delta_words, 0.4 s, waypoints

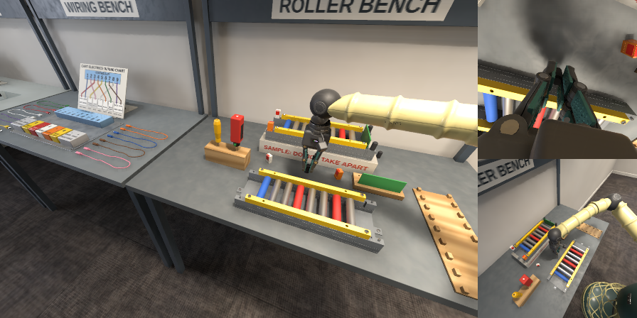R 259 451 560, 0 100 0, 93 0 -37, 13. Base. Camera 541, 0 61 80, 100 0 0

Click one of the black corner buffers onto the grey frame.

R right 43 up 43 near 98 tipaway 0 close 13 B500500500
